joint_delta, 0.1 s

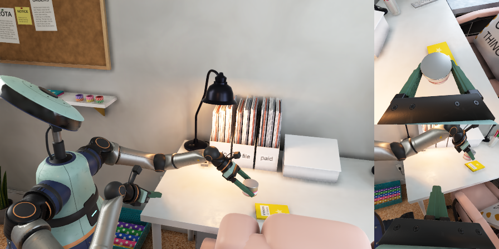R joints 70 27 -58 130 -118 68 29, 369 79 167, 33 78 -53, 92 -38 1, 0. L joints 58 35 -31 76 -141 65 13, 704 317 91, 80 -5 -60, -7 -100 -2, 65. Torso joints 145. Camera 726 -875 892, -23 89 -40, 97 25 0

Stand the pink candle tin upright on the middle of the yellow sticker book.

R499500500500500499499500 L562410468337419433532492
